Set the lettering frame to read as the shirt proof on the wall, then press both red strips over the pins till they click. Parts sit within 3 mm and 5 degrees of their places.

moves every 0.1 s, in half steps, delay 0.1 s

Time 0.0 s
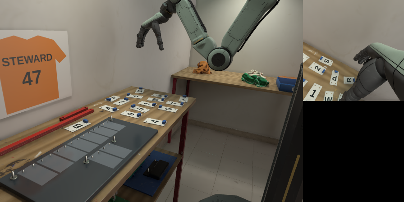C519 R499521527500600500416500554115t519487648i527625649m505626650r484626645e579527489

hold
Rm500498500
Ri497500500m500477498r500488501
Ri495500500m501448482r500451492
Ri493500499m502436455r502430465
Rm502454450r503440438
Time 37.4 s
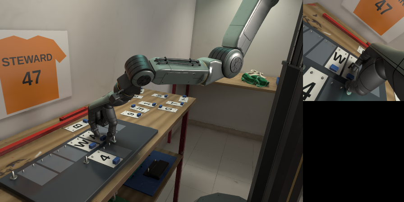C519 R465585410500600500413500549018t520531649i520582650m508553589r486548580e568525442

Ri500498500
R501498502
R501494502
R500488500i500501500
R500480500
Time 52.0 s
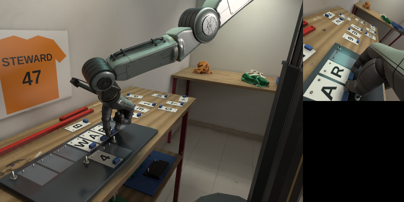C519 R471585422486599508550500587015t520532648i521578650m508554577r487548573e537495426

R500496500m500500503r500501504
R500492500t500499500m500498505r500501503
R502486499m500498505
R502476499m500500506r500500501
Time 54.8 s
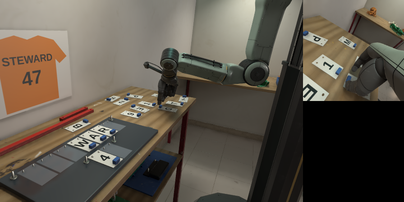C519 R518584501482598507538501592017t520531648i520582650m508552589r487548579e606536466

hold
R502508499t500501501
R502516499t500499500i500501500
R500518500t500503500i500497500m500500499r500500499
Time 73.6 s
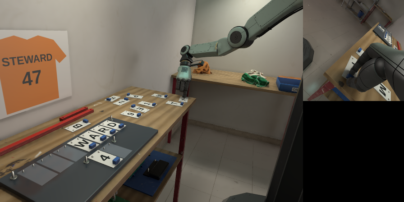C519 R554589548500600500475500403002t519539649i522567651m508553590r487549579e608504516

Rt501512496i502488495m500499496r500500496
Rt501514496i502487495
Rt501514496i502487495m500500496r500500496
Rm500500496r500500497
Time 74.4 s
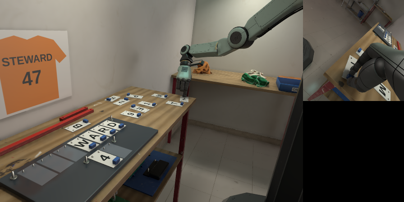C519 R554588548500600500475500403000t519540649i522566650m508552582r487549572e609505516

R494462487500504500500t503513496m500500497r500501497
R490460471500508500500
R479464450500514500500m500501498r500501498
R471470433500522500500
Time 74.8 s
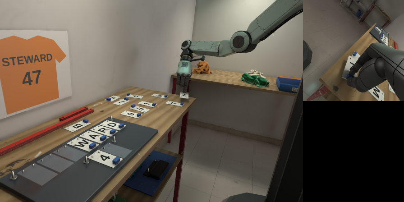C519 R553580545500600500472500404000t519541648i522566651m508552578r487550569e612510511

R462480413500528500500m500501498r499502499
R455492394498534501500
R450500383498538501500
R448502379498540501500
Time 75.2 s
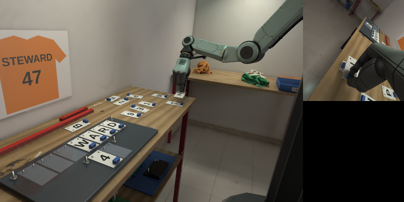C519 R544575524500600501450501413000t519541648i522566651m508554576r486552568e618523492

R448502379498538501500
R448500379498538501500
R448500382498540501500
R448502382499540503500
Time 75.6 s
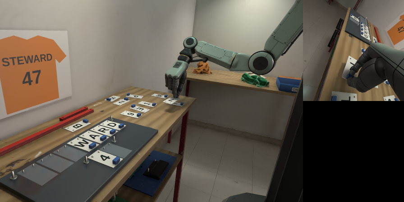C519 R534575501501600501430501429000t519541648i522566651m508554575r486552567e623528480

R448502379499538503500
R448500379499538503500
R448500379499540503500
R447500380499540503500
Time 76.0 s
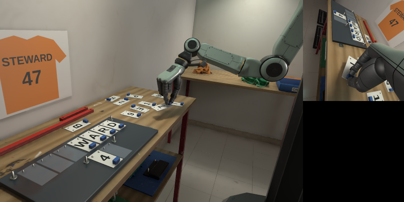C519 R523576475501600501412501452000t519541648i522566651m508554575r486552567e627532468

R447502380499538503500
R447500380499538503500
R448500379499538503500
R446498379499538503500
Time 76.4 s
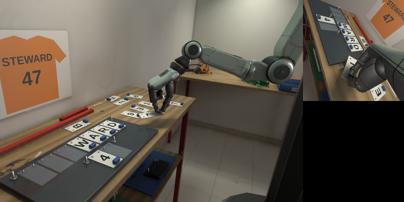C519 R510576446501600500401501484000t519541648i522566651m508554575r486552567e622530457

R447500380499540503500
R448500379499540503500
R451500384501536502500
R454498392501532502500t504513496
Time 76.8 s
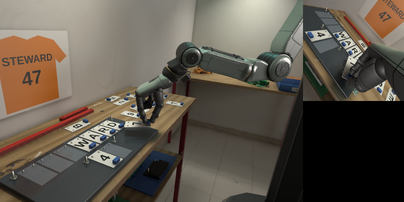C519 R500576423501600500401501510000t519541648i522566651m508554575r486552567e613526447

R458498404501530502500
R465498418498526501500
R469498430498524501500
R476506444500520500500
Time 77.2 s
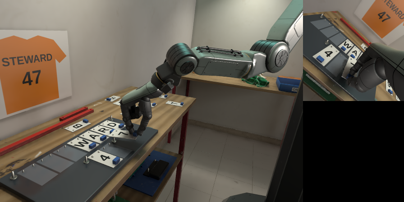C519 R491576402501600500405500533000t520541648i522566651m508554575r486552567e599515432

R482520459501512502500
R490526476499508503500
R496522489
R499512498
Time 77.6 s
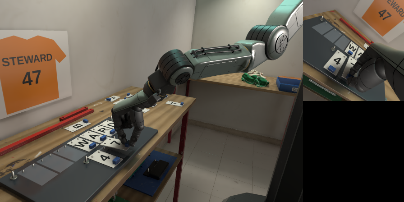C519 R487580392500600501410500543000t520541648i522566651m508554575r486552567e590504423

hold
R501502502
hold
hold
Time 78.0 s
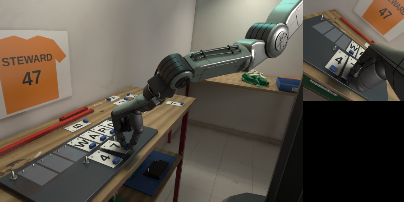C519 R487581392500600500410500543000t520541648i522566651m508554575r486552567e589503423

hold
hold
R499498503
hold
hold
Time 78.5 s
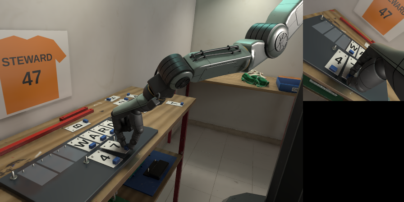C519 R487581392500600500410500543000t520541648i522566651m508554575r486552567e590503423

hold
R500500500r500499502
hold
Rr500499502
Rr500499502
hold
Rr500499501
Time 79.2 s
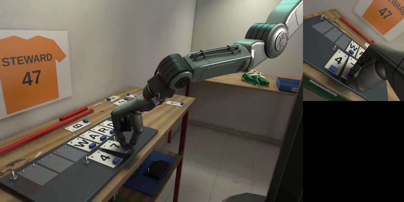C519 R487581392500600500410500543000t520541648i522566651m508554575r486550570e590503423

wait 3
R498500501501504502500
R496500500502508503500
R497502499
hold
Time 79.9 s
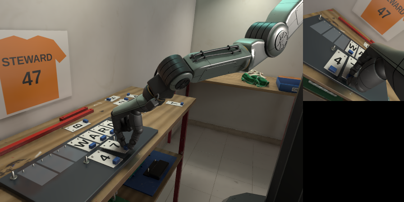C519 R486581392498600501411498546000t520541648i522566651m508554575r486550571e589502422

R501506502
R501512502
R500516500
R500516500
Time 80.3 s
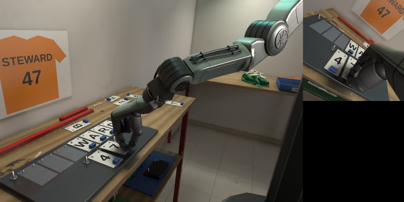C519 R486583393498600501411498546000t520541648i522566651m508554575r486550571e588501422

R500510500
hold
hold
Rt502510497i502490497r500499501
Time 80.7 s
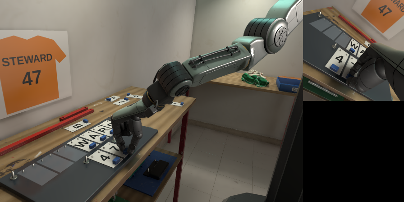C519 R486585393498600501411498546000t520541648i522566651m508554575r486550571e587500421

Rt501503499i501497499
Rt500499500i500501500r500501500
Rr500501499
Ri499501500
Rt500499500
Rt500497500i499503500
Rt500493500i499509499m500499503r500499503
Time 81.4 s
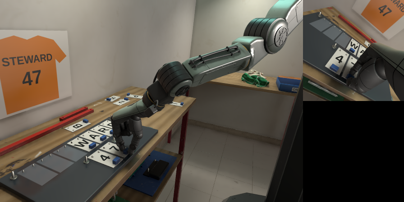C519 R486585393498600501411498546003t520538649i522568651m508554575r486550571e587500421

Rt500491500i498515498m500499505r501499506
Rt500491500i498515499m500499509r501499506
Rt500496500i499507500m500501506r500499505
Ri500501501m500500504
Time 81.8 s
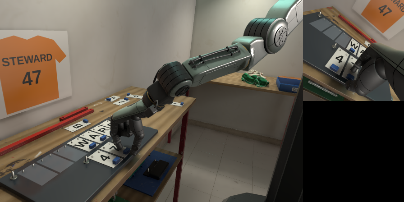C519 R486585393498600501411498546020t519528649i520583649m508552583r487549577e587500421

Rt500502500m500500503r500500502
R500498500i500498500m500500503
R500496500t500502500
R500492500m500500503
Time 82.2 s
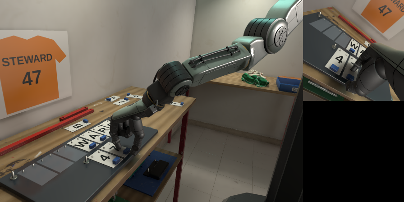C519 R486585392498600501411498546019t520530649i520582650m508553586r487548579e587500421

R500486500
R500476500
R503468501m499500501
R503466501
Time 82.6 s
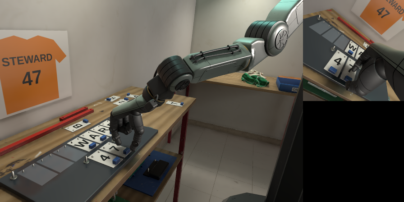C519 R486581392498600501411498546018t520530649i520582650m508552589r487548579e588502422

R500468500m500500501
R500482500
R500496500
hold
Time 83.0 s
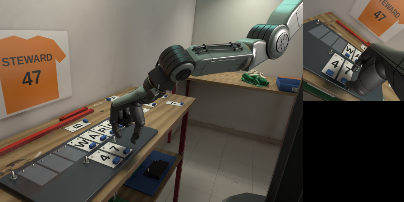C519 R486576393498600501411498546018t520530649i520582650m508552589r487548579e590504423

hold
B500500500
B506500500
B515500501
B526500508
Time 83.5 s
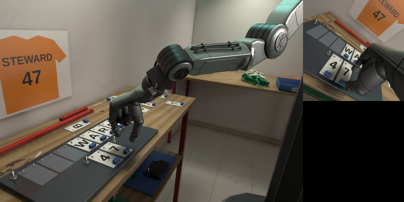C519 R484575395498600501412497548018t520530649i520582650m508552590r487548579e589504423

B536501516
B545502519
B551502519
R499500498 B555503516
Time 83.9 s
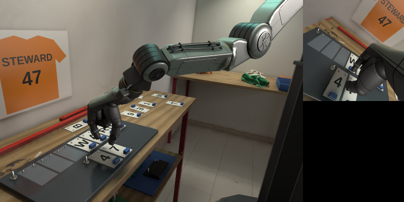C519 R468575387498600501412498547018t520530649i520582650m508552590r487548579e575504419

B558503515
B558503513
B555503510
B550503508
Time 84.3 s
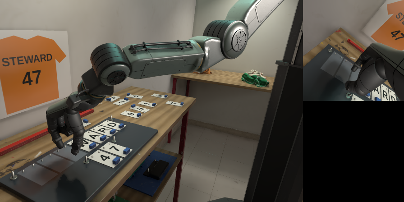C519 R446576373498600501410498544018t520530649i520582650m508552590r487548579e553504408

B544503506
B535503503
B525502500
B514502497
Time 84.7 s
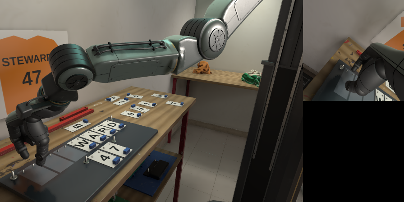C519 R432576362498600501409498541018t520530649i520582650m508552590r487548579e535504399

hold
hold
hold
hold
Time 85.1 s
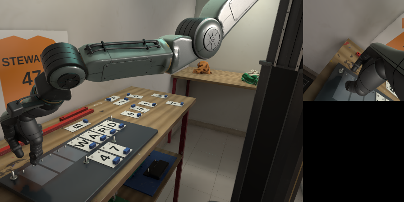C519 R429575363498600501409498542018t520530649i520582650m508552590r487548579e532504398

hold
hold
hold
hold
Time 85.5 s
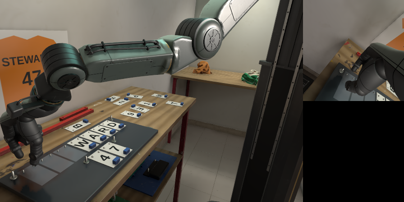C519 R429576363498600501409498542018t520530649i520582650m508552590r487548579e532504398

hold
hold
R501500513499504498500 B500500500
R503500533498508497500
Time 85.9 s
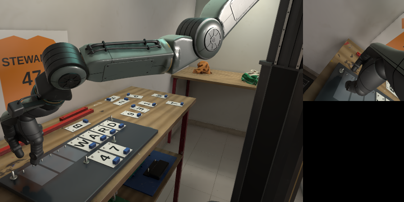C519 R429575363498600501409498542018t520530649i520582650m508552590r487548579e532504398

R507500561496516498500
R510498587496524500500
R515500610497532502500
R517502621497536502500
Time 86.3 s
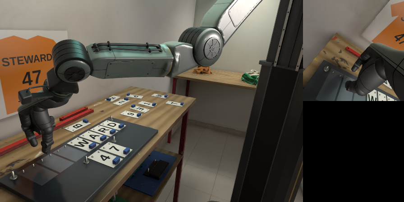C519 R431575378499600498416500555018t520530649i520582650m508552590r487548579e535510405

R518502627497536502500
R516500628498536504500
R516500628498536504500
R516500628499536503500
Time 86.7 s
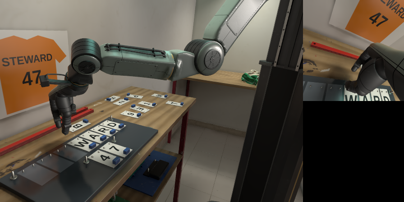C519 R435575406495600495435500576018t520530649i520582650m508552590r487548579e541518417

R516500628499536503500
R516500628499538503500
R515500626500538504500
R518502627500536504500
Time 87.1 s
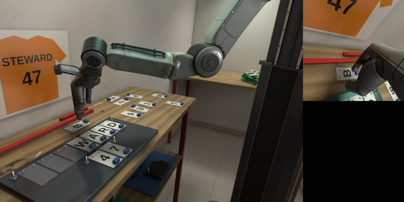C519 R438575434491600495458501591018t520530649i520582650m508552590r487548579e544522427

R517500625500536504500
R515500626500536504500
R515500626500536504500
R518500627500536504500
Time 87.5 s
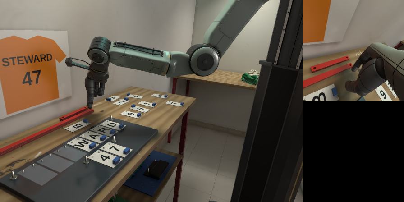C519 R442576462487599497485501599018t520530649i520582650m508552590r487548579e545523435

R517498625502538503500
R517498625503538505500
R517500625503536505500
R516502623502534503500
